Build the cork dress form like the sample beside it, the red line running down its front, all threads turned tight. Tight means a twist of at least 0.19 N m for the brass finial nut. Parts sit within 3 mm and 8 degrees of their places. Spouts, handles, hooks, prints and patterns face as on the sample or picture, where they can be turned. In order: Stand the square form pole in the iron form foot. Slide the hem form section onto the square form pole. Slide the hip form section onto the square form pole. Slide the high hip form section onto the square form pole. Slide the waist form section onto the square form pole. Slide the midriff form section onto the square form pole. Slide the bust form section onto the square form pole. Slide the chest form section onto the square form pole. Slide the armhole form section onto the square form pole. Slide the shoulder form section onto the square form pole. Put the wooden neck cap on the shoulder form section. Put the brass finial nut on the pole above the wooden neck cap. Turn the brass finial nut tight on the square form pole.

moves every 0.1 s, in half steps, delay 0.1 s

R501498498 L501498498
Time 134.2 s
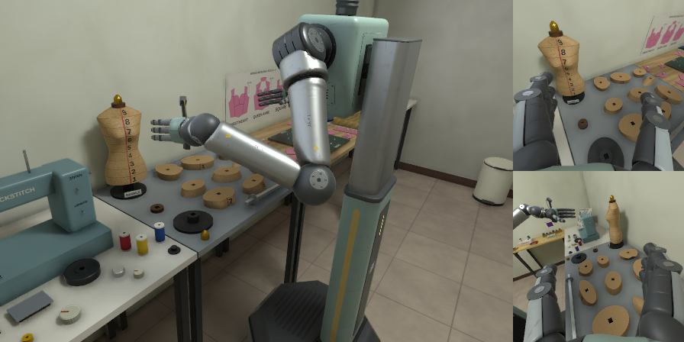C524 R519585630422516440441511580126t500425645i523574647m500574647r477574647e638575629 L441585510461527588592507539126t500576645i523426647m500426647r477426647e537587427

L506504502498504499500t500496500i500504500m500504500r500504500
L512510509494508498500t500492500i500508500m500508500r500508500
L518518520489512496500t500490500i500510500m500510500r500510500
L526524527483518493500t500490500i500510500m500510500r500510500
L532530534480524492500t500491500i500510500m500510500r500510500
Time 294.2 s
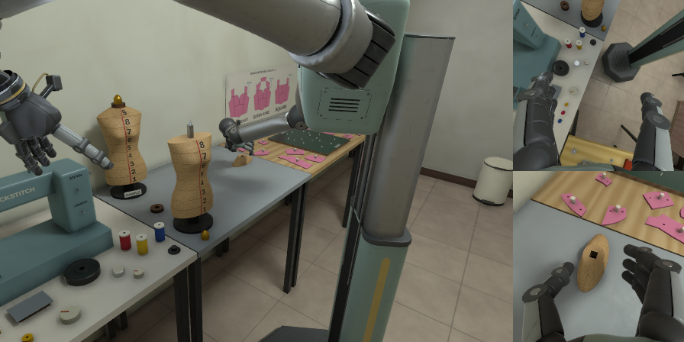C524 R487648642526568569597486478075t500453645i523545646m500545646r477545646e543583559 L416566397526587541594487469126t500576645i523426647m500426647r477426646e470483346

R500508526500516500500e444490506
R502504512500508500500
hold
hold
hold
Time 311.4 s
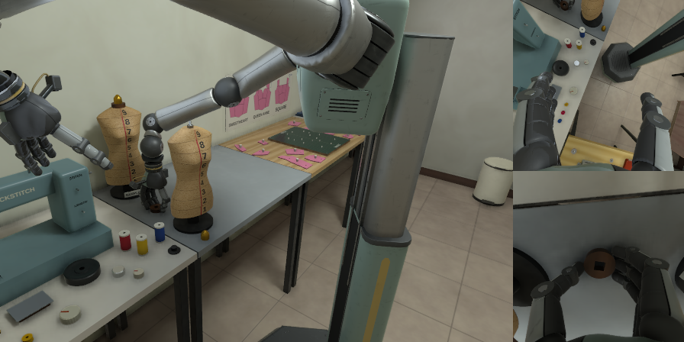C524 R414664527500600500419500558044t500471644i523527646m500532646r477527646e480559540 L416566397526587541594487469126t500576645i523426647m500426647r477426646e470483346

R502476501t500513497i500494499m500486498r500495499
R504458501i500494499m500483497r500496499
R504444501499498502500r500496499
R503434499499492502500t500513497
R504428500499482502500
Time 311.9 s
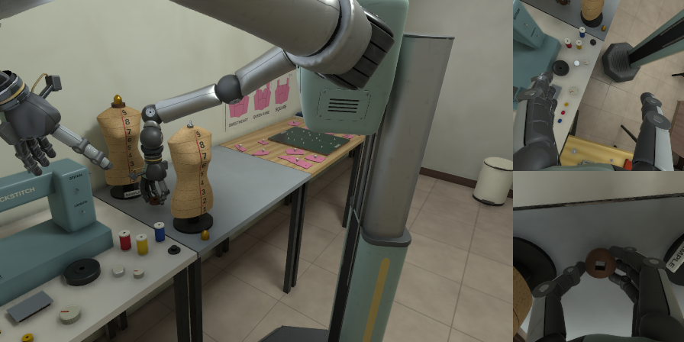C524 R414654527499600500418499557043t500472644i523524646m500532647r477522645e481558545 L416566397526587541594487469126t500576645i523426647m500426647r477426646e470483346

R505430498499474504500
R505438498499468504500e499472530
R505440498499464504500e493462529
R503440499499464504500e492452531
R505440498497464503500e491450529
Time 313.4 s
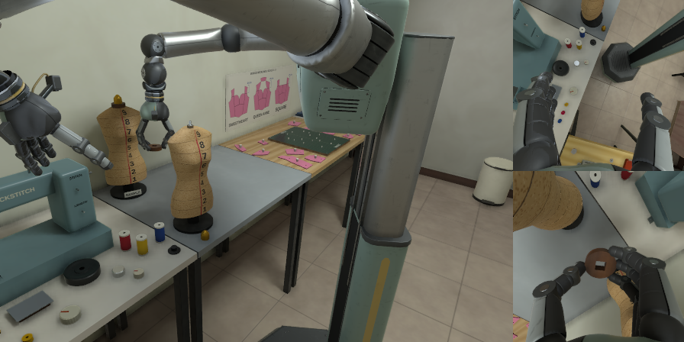C524 R418601524496600491407493464043t500472644i523524646m500532647r477522645e481518569 L416566397526587541594487469126t500576645i523426647m500426647r477426646e470483346

R531424487501464498500e501428503
R539424483503464499500e506422500
R549422481504464500500e509414495
R559424476507466499500e512416492
R566424470507466499500e517410490
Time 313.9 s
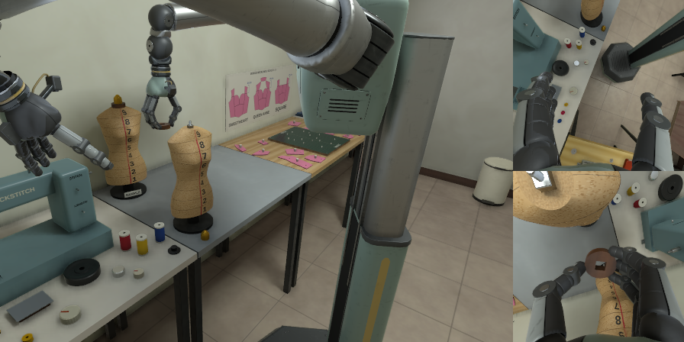C524 R428580520500600493425495435043t500472644i523524646m500532647r477522645e483496570 L416566397526587541594486469126t500576645i523426647m500426647r477426646e470483346

R568432471506468500500e521412485
R565440472506472500500e522420483
R555456477506480500500e518436481
R542468482504486500500e513454484
R526482489503490499500e506476491
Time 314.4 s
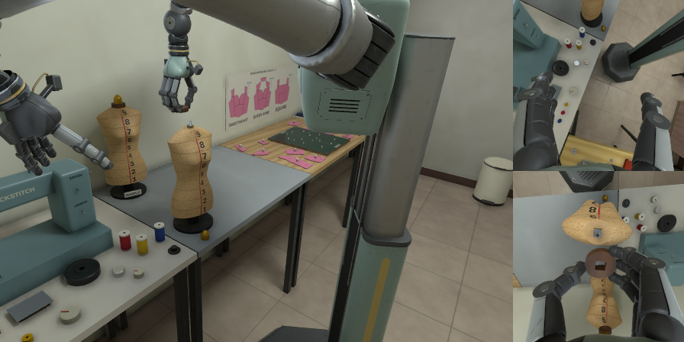C524 R444564512500600499443499418043t500472644i523524646m500532647r477522645e490474568 L416566397526587541594487469126t500576645i523426647m500426647r477426646e470483346

R510492496500496500500
hold
hold
hold
R514510493
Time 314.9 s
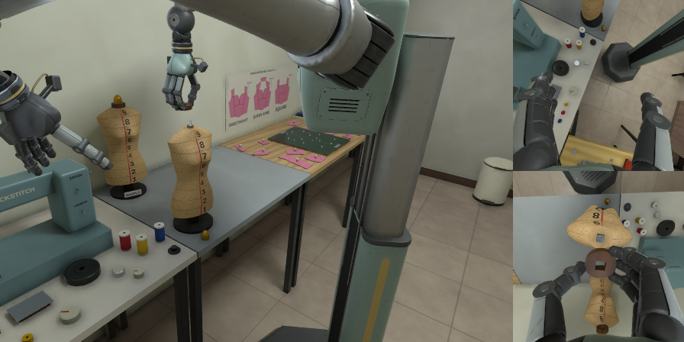C524 R446563511500600500446500416043t500472644i523524646m500532647r477522645e491471567 L416566397526587541594486469126t500576645i523426647m500426647r477426646e470483346

R523522485497500501500
R526532484
R522536487499502502500
R514532491
R506524496
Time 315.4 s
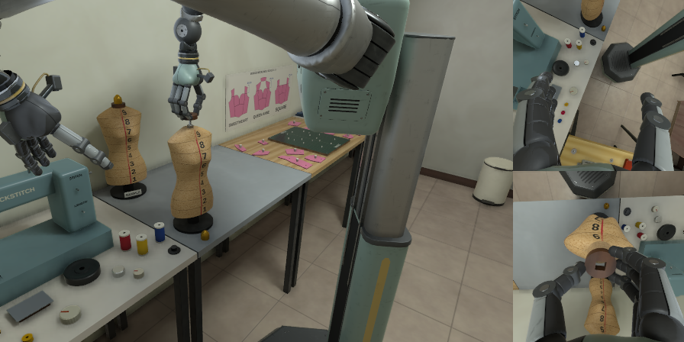C524 R451571508499600499445498416043t500472644i523524646m500532647r477522645e489474568 L416566397526587541594487469126t500576645i523426647m500426647r477426646e470483346

R502518501
R504516501
R504514501
R504514501
R502516501
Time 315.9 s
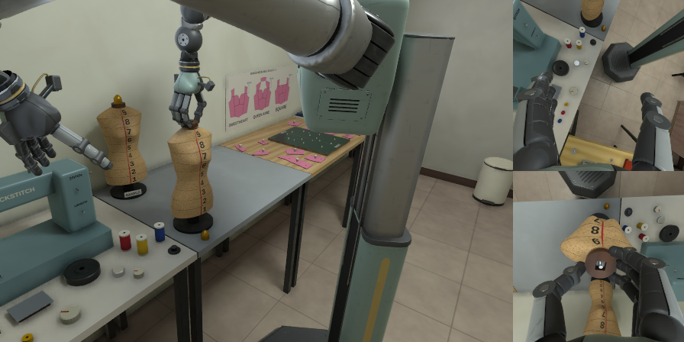C524 R451576508499600499445498416043t500472644i523524646m500532647r477522645e488477568 L416566397526587541594487469126t500576645i523426647m500426647r477426646e470483346

R503516499
hold
R504508501
hold
hold
Rt500510498i500497500m500487498
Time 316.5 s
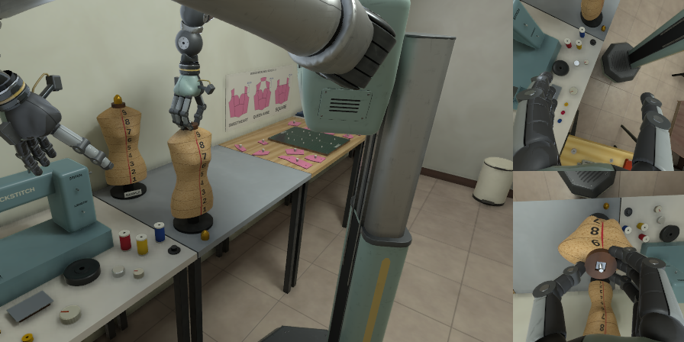C524 R451577507498600499445498416043t500472644i523524645m500532647r477522645e487479567 L416566397526587542594487469126t500576645i523426647m500426647r477426646e470483346

Rt500503499i500499500m500495499r500499500
Rt500499500i500501500m500501500r500501500
hold
Ri500501500m500501500r500502500
Rt500499500i500501500m500501500
